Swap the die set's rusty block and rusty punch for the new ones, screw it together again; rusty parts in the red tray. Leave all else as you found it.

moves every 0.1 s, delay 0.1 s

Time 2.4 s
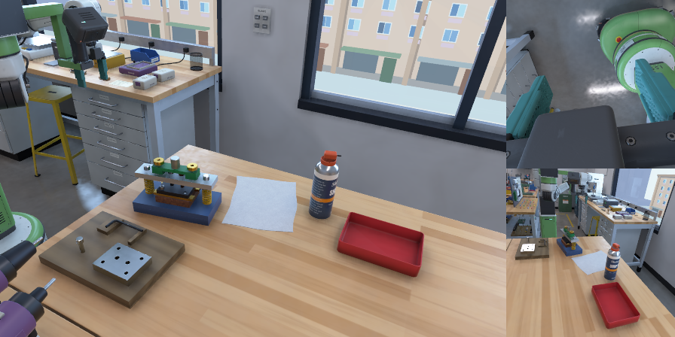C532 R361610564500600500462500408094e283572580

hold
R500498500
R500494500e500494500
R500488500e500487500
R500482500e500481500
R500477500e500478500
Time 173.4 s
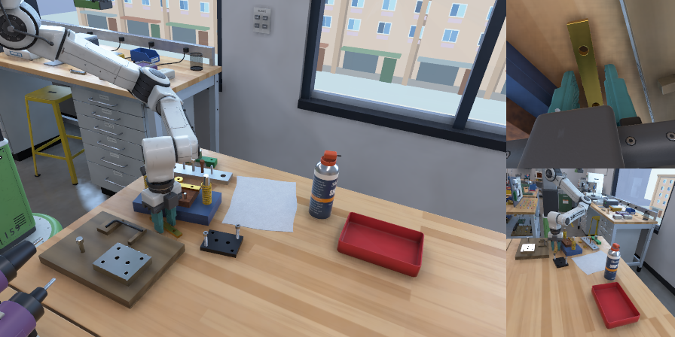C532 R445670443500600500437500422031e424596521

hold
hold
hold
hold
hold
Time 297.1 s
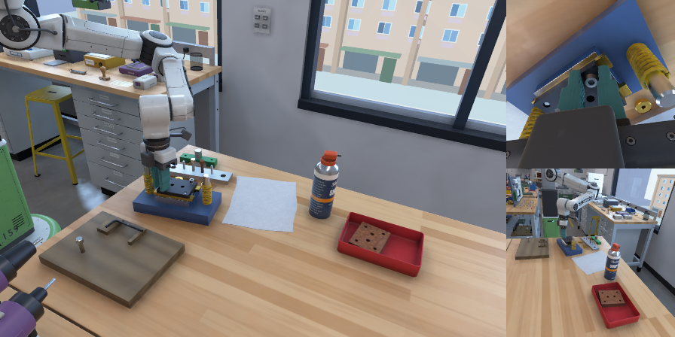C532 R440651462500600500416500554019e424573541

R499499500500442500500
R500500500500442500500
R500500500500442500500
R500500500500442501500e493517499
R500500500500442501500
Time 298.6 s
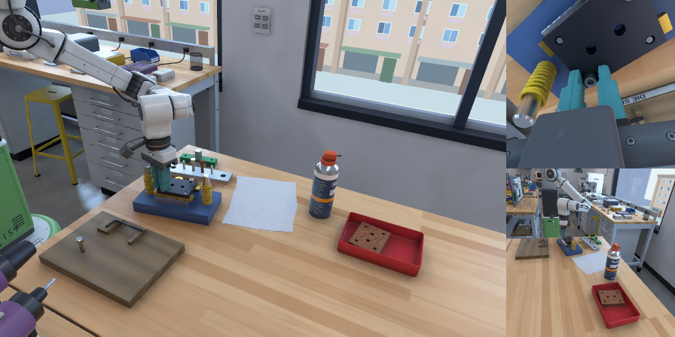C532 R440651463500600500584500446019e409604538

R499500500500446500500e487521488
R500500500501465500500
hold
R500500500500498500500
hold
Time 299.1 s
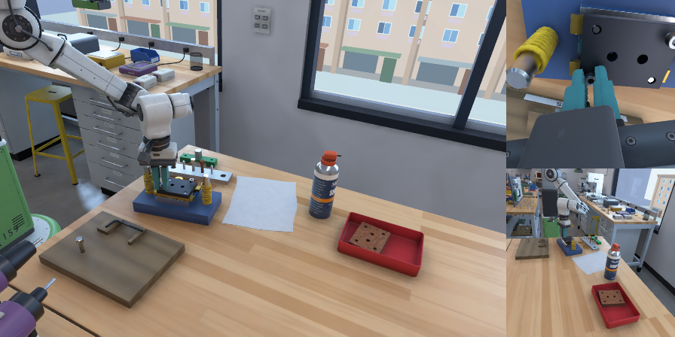C532 R440650462501600500600499505011e404613534

hold
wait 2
R500500500500525500500
R500500500500550500500e513479512
R500500501500561500500
R500500501500562500500e516473512
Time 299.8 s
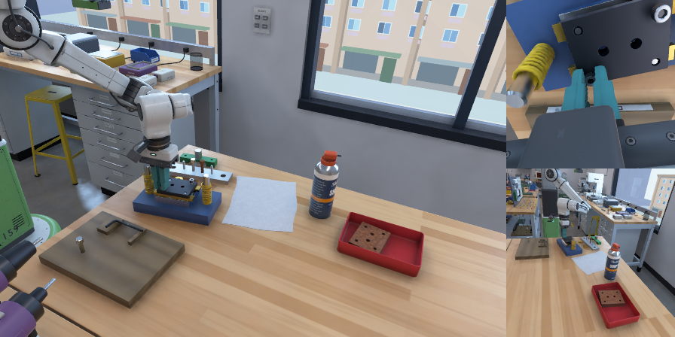C532 R440650462500600500592500461011e406609536

R500500500500562500500
R500500500500562500500e515473508
R500500500500563499500
R500500500500563499500
R500500500500562499500e512475504
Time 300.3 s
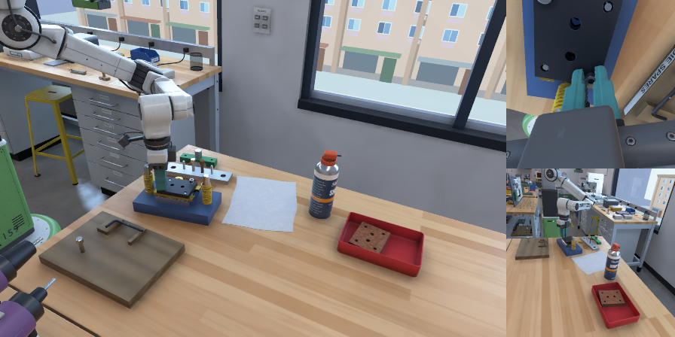C532 R440650463500600500504500400011e414595541

R500500500500562500500
R500500500500562500500
R500500500500562500500e511477501
R500500500500562499500
R500500500500562499500
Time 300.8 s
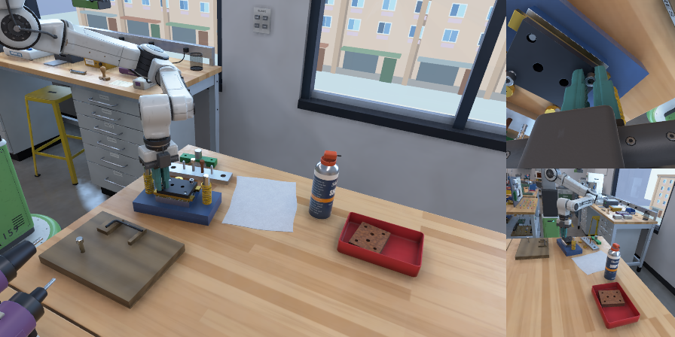C532 R440650463500600500412500452011e420583542

R500500500500562500500e508481499
R500500500500562500500
R500500500500562500500
R500500500500562500500e507482497
R500500500499562500500
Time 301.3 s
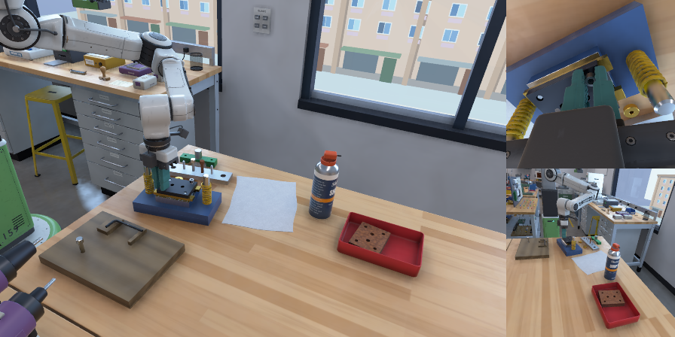C532 R440651463500600500419500558011e424574541

R500500500499563500500
R500500500500563499500e505485497
R500500500500562499500
R500500500500562500500
R500500500500558500510e504489496
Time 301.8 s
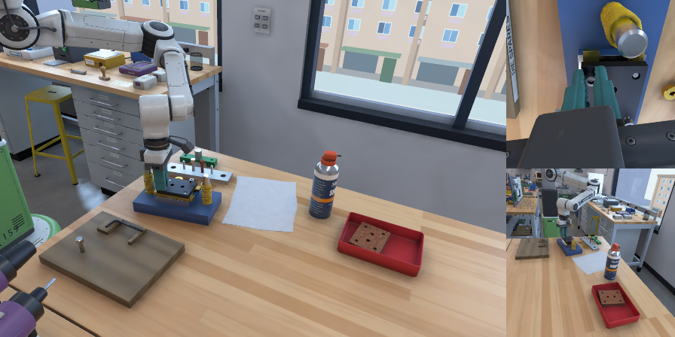C532 R440651463500600500517500598011e427566540

R500500500500537500507
R500500500500515500500
hold
hold
hold
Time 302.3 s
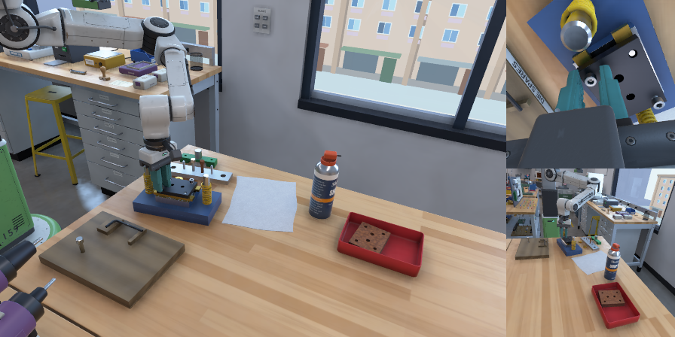C532 R440651463500600500559500581018e428563539

R499500500500495500500
R499500500500475500500
R500500500500453500500e497508504
R500499500500441500500
R500499500500438500500e496511503
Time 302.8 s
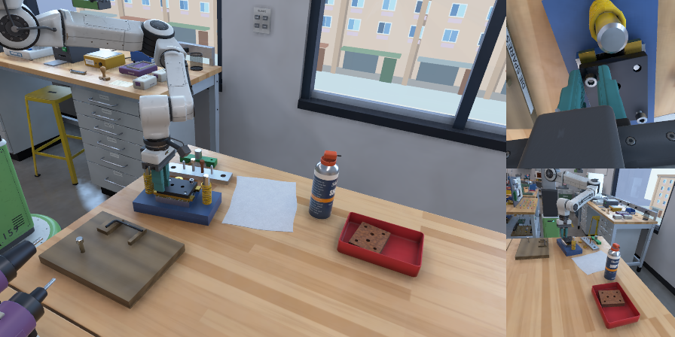C532 R440651463500600500517500599018e427565539

R500500500500437500500
R500500500500437500500
R499500500500438500500e495515502
R500499500500438500500
R500500500500438500500
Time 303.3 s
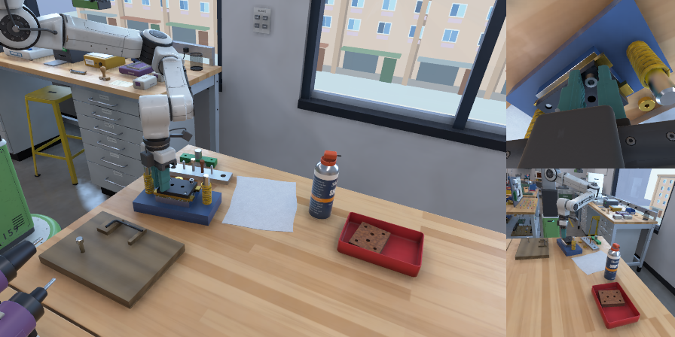C532 R440651463500600500419501558018e424572541

R500500500500438501500e494516501
R500500500500438501500
R500500500501438500500
R499500500501438500500
R500500500500438500500e491520500
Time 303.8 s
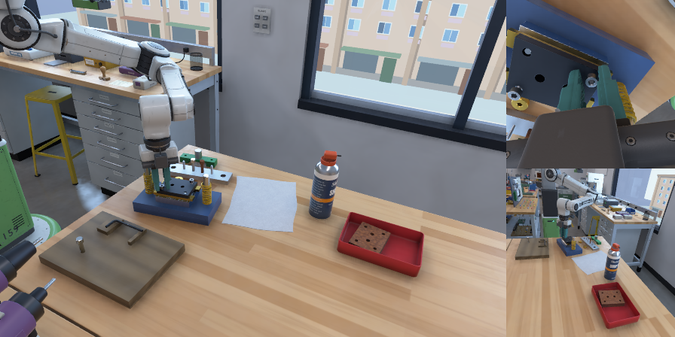C532 R440651462500600500412500452018e421581542

R500500500500438500500
R500499500500438500500
R499500500500438500500e489522497
R500500500500438500500
R500500500500438500500
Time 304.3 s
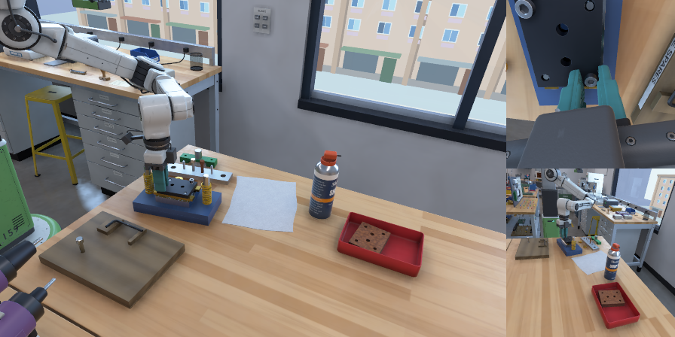C532 R440651463500600500505500400018e415593541

R500500500500438501500e487524493
R499499500500438501500
R500499500500438500488
R500500500501438500500e485525489
R500500500501442500500
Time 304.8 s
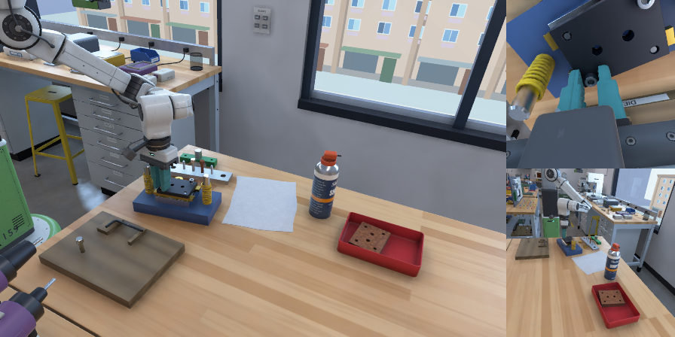C532 R440651463500600499592500461018e408606538

R500500500500463500500
R499500500500485500500
hold
hold
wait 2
R500500500500525499500e509487508
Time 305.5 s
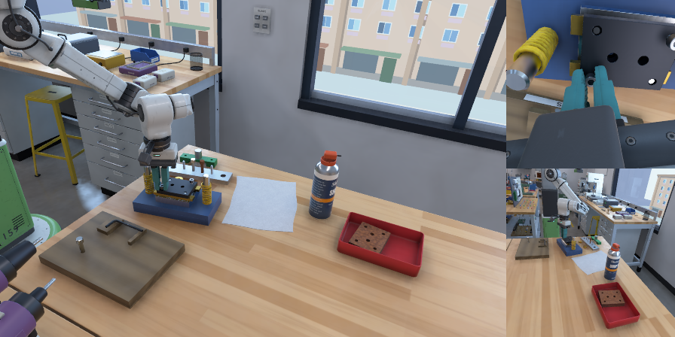C532 R440651463500600500600500505012e404613534

R500500500500550499500
R500500500500562499500
R500500500500563500500e516472511
R500500500500562500500
R500500500500562499500
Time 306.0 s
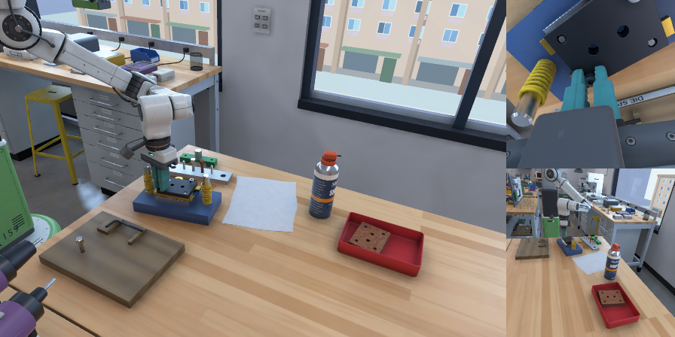C532 R440651463500600499573500432012e410603539

R500500500500562499500e515474506
R500500500500562499500
R500500500500562500500
R500500500500562500500e511477502
R500500500500562499500
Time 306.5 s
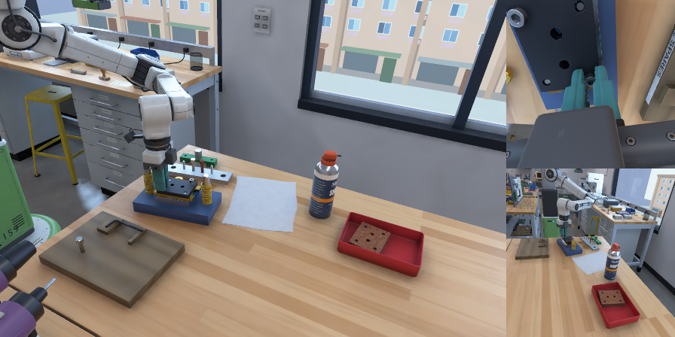C532 R440651463500600500471500404012e417590542

R500500500500562499500e510477501
R500500500500562499500
R500500500500562500500
R500500500500562500500e509480498
R500500500500562500500
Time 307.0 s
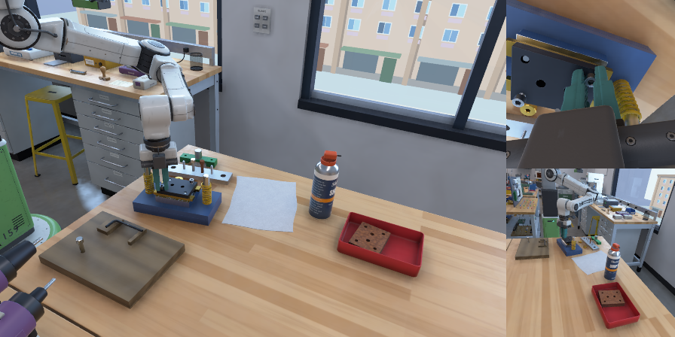C532 R440651463500600500401500484012e422579542

R500500500500562499500
R500500500500562499500e506483498
R500500500500563500500
R500500500500563500500
R500500500500562500500e505485498
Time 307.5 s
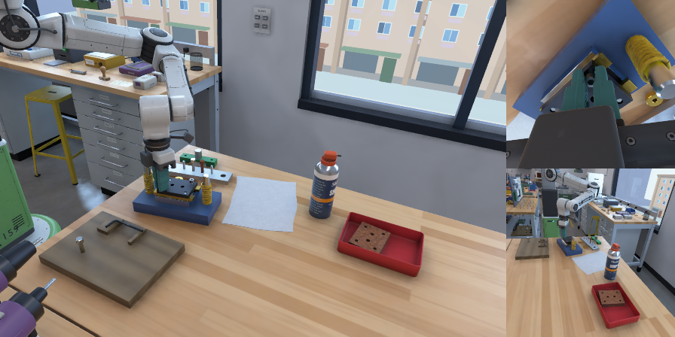C532 R440651463500600500443500582012e425570540

R500500500500562500500
R500500500499562500500e504485498
R500500500499558500510
R500500500500537500507
R500500500500515500500
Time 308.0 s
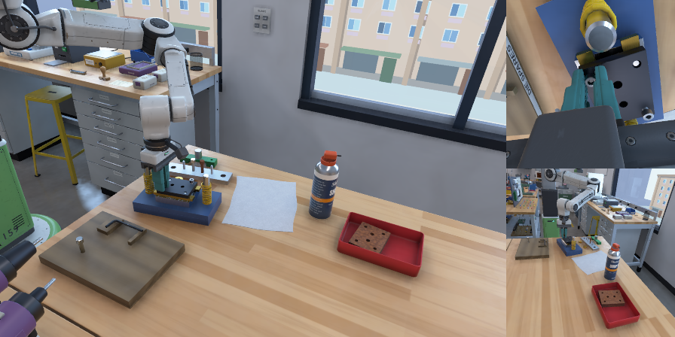C532 R440651463500600500539500592012e428563538

hold
R500499500500496500500
R500499500500475500500
R500500500500454500500e497508503
R500500500500443500500
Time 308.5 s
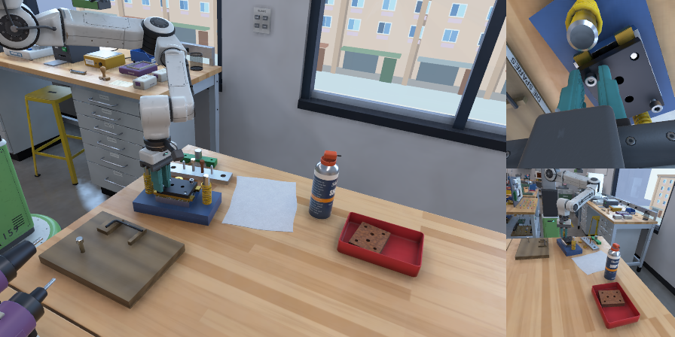C532 R440651463500600500547500588019e428563539

R500499500500441500500
R499500500500440500500e496512503
R500500500501440500500
R500500500501441500500
R500499500500441500500
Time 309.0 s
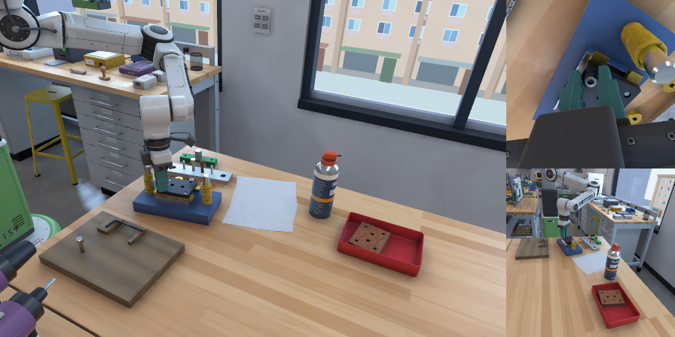C532 R440651463500600500446500584019e426569540

R499499500500440500500e494515503
R500500500500440500500
R500500500500440500500
R500500500500440500500e493517501
R499500500501441501500
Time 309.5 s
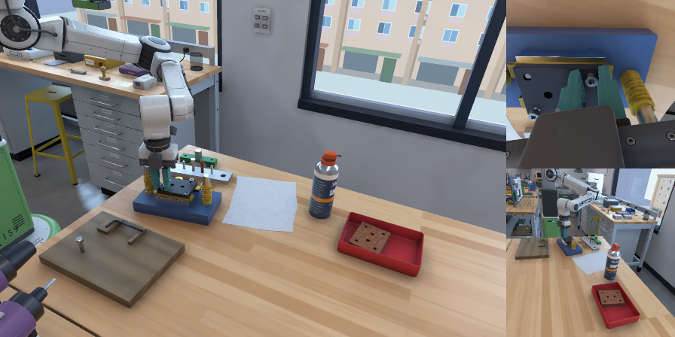C532 R440651463500600499400500493019e422578542

R500500500501441500500
R500500500500440500500e491520500
R500499500500440500500
R500499500500441500500
R499500500500441500500e489521497
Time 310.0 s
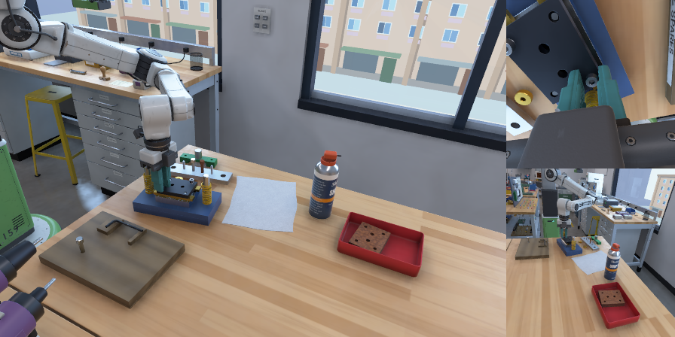C532 R440651463500600500459500409019e418588542

R499500500500440500500
R500500500500440500500
R500500500500441500500e488523493
R500500500500441500488
R500500500500440500500e487523491
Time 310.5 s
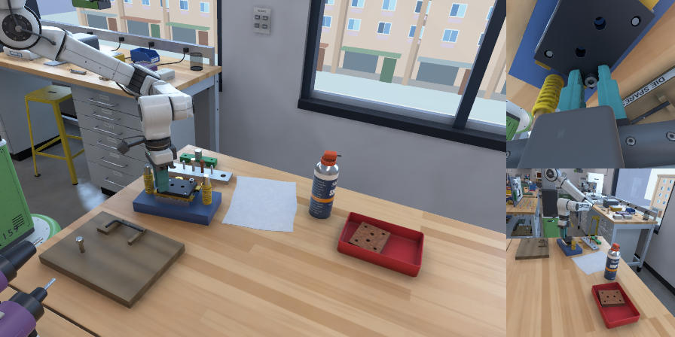C532 R440651463500600500560500420019e411600540

R499500500500444501500
R499499500500464500500
hold
R500500500
hold
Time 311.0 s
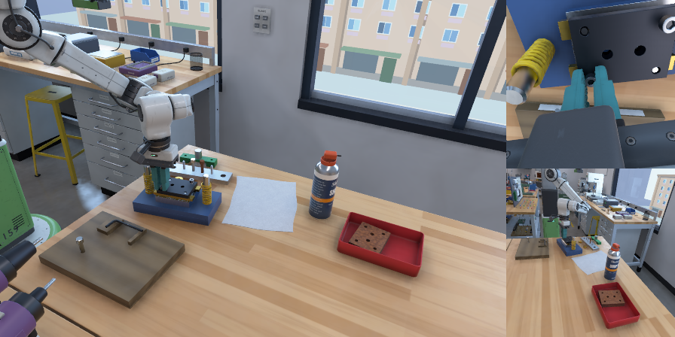C532 R440651463500600500599500483012e406609536

hold
R500500500500500500500
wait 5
R500500499
hold
hold
R500500499500524500500e508488505
R500500499500547500500
R500500499500558500500
R500500499500559500500e515474509
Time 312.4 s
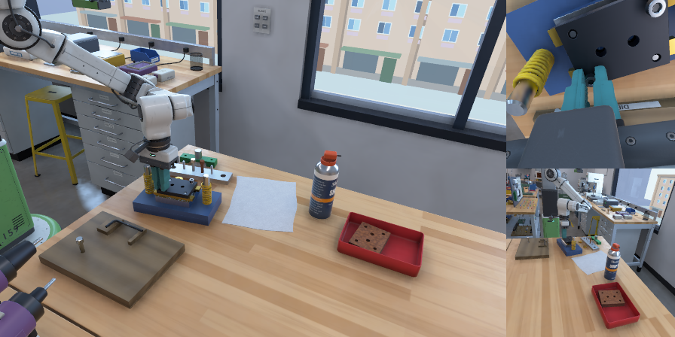C532 R440651463500600500588500452011e408605538

R500500499500560500500
R500500499500559500500
R500500499500559500500e513476505
R500500500500559499500
R500500500500559499500
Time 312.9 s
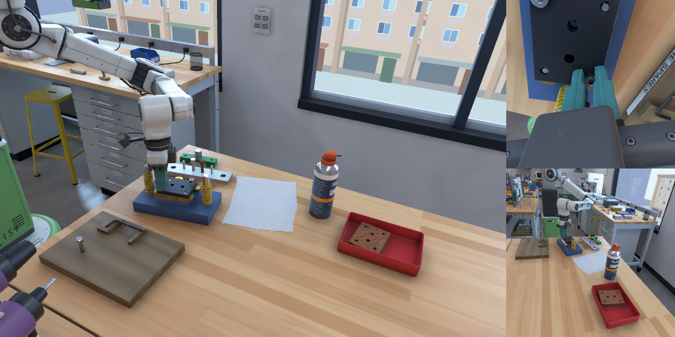C532 R440651463500600500501500400011e416593541

R500500499500559500500e510478502
R500500499500559500500
R500500499500559500500
R500500500499559500500e509479500
R500500500499559500500
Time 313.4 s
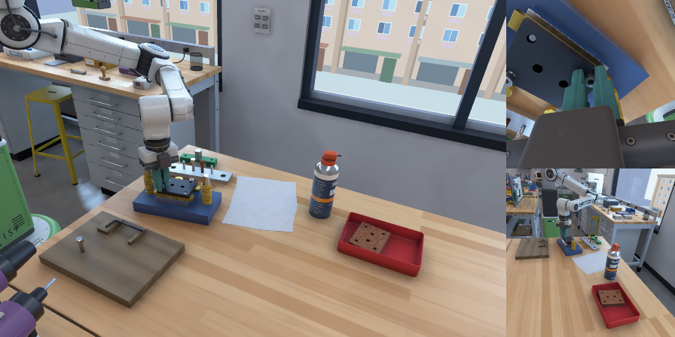C532 R440651463500600500413500451011e421582542

R500500500500559500500
R500500499500559499500
R500500499500559499500e507483497
R500500499500559500500
R500500500500559500500
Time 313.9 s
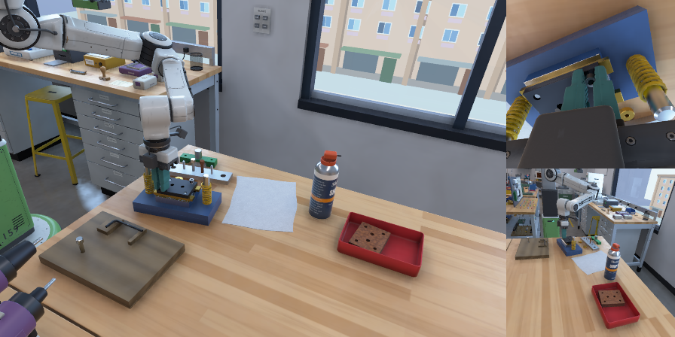C532 R440651463500600500415500552011e425572541

R500500500499558500500e505485496
R500500499499552500500
R500500499499546500500
R501500499500543499500
R500500500500493500500e500500500
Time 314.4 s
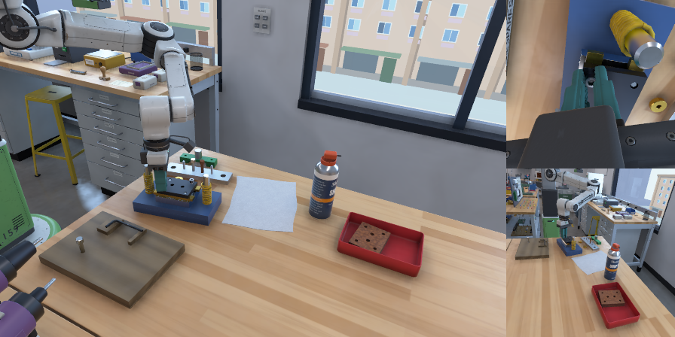C532 R440651463500600500494500600012e427566539

hold
hold
hold
hold
R499500500500499500515
hold
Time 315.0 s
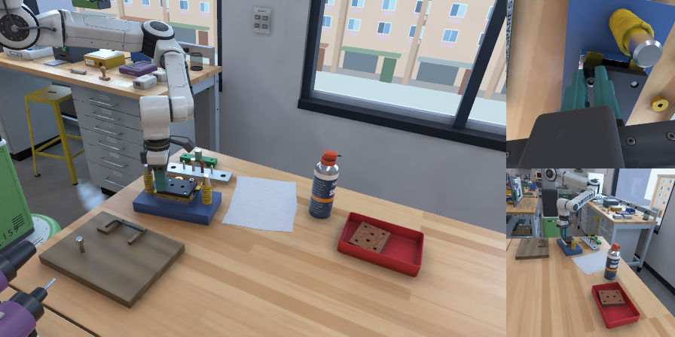C532 R440651463500600500488500599011e427565539

R500500500500500500500
hold
hold
hold
hold
hold
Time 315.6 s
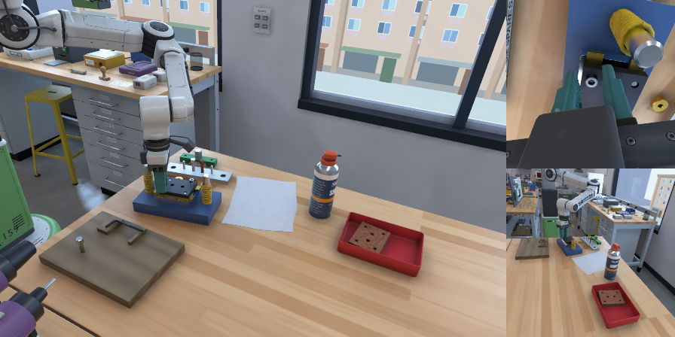C532 R440651462500600500488500599026e427566539

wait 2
R500493500500488500500
R500486500500474500500
R501481501500460500500
R502480501500451500500
R506486502501446500500e498501504
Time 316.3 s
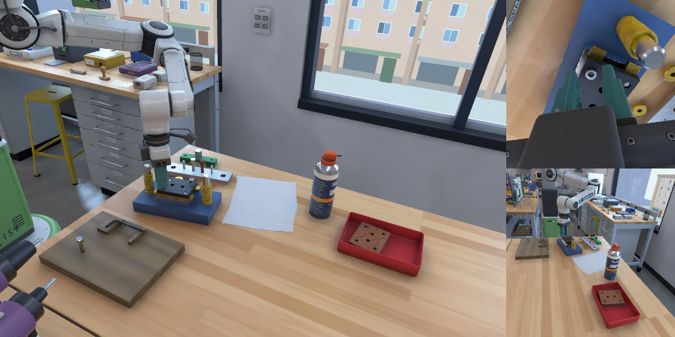C532 R440647463500600500456500590026e426565541

R509493504501445500500e498503503
R511497505500445500500e497505503
R511497505500445500500
R510498504500444500500
R510499504500444500500
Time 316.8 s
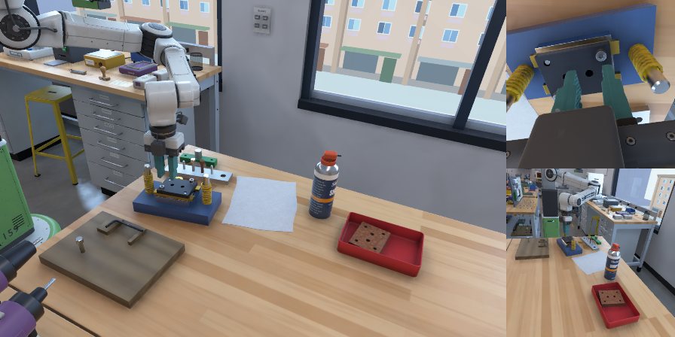C532 R445642464500600500401500514026e424568543

R511499505500445500500e497509501
R511499505501445500500e498507500
R511499505501445500500e498507500
R510499505500445500500e497509500
R511500505500444500500e496511501
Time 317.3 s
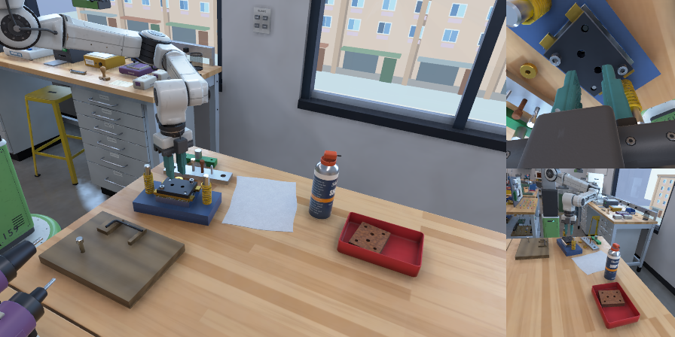C532 R451642467500600500435500424026e423573543

R511500505500444500500e496512500
R510500504500445500500e496513499
R510500504500445500500e497511498
R510501504500446500500e497511498
R511501505500449500500e497511498
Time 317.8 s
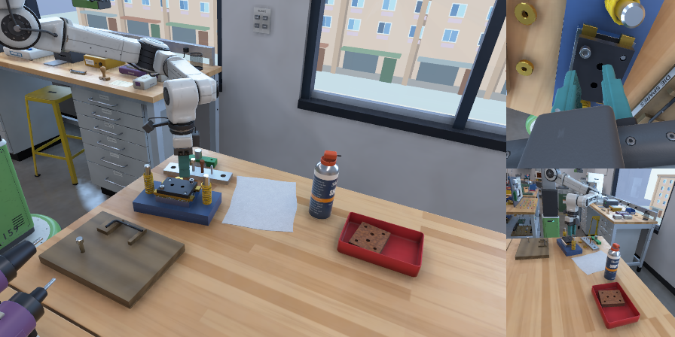C532 R456642469500600500529500404026e421579543

R508501504500459500500e498508498
R505500502500472500500e499505498
R502500501500486500500e499504498
R500500500500495500500
R500500500
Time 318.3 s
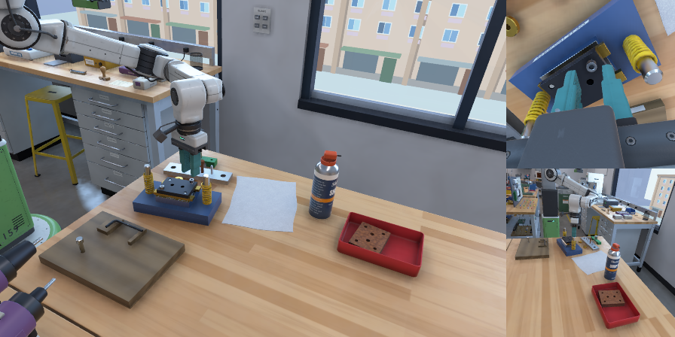C532 R460642471500600500580500440026e420583543

hold
hold
R500503500500487500500
R500508500501473500500
R500513500501459500500e495516496
R500515500500452500500e493518496
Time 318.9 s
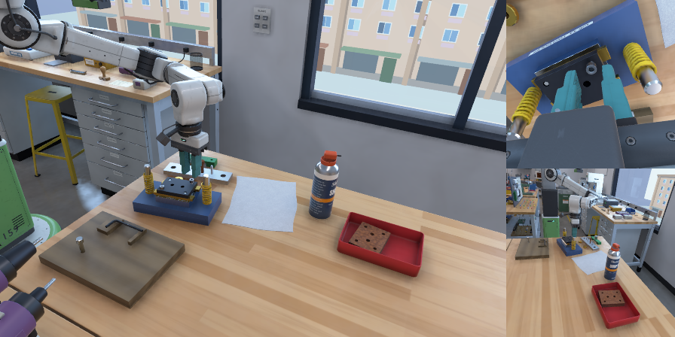C532 R460644471500600500590500457026e419586542

R500513500500458499500e493517496
R500509499500470499474e495513497
R500505499500484500500
hold
hold
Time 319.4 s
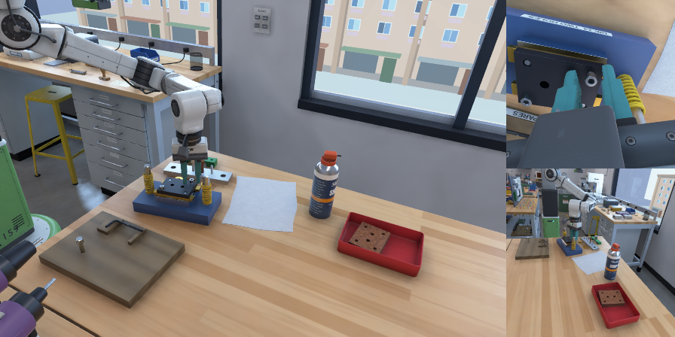C532 R460650470500600500598500517025e416593540

hold
hold
hold
hold
R500499500500525500500
R500499500500550500500e506485504
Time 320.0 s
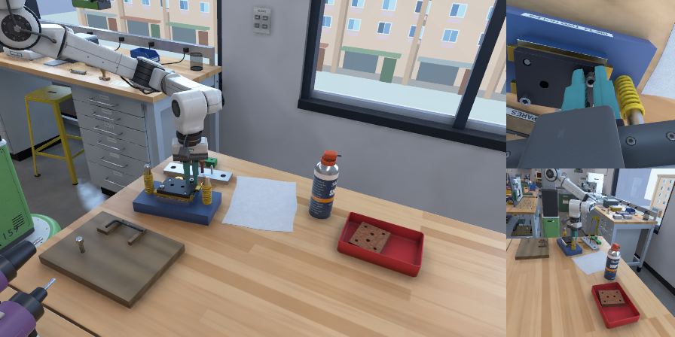C532 R460650470500600500599500515011e416593540

R500499500500561499500
R500499500500562500500e507481504
R500499500500562500500
R500499500500562500500e506483503
R500499500500562500500
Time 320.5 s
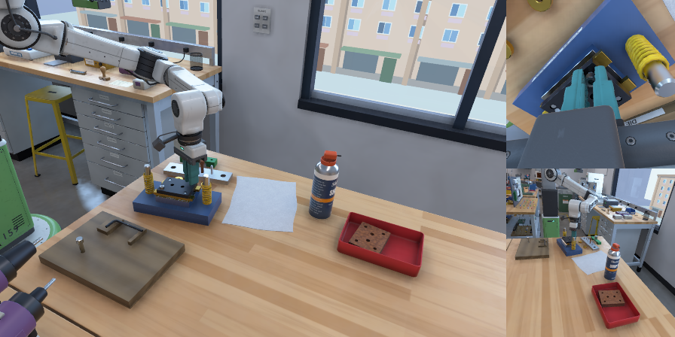C532 R460650471500600500559500419011e419585542

R500499500500562500500e506484501
R500499500500562500500
R500499500500562500500e505485501
R500499500500562500500
R500499500500562500500e505487499
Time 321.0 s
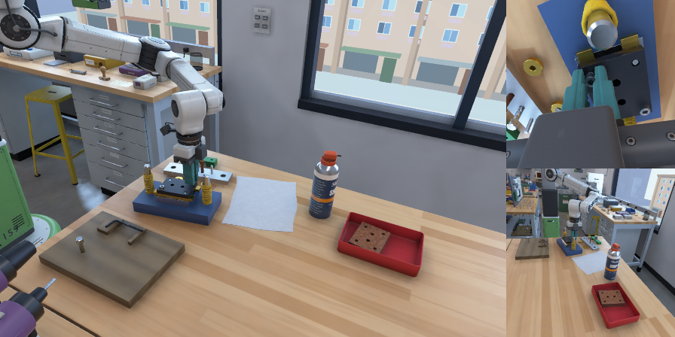C532 R460650471500600501453501412011e422577542

R500499500499563500500
R500499500500563500500e504489499
R500499500500562500500
R500499500500562500500e504489498
R500499500500562500500
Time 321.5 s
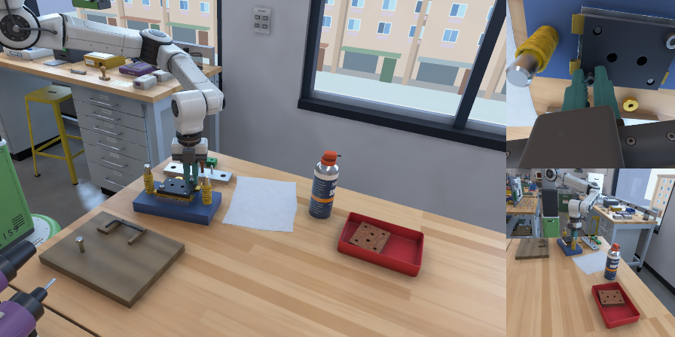C532 R460650471500600500400500504011e424572542

R500499500500562500500
R500499500500562500500e503490499
R500499500500562500500
R500499500500562500500
R500499500500562500500e503491498
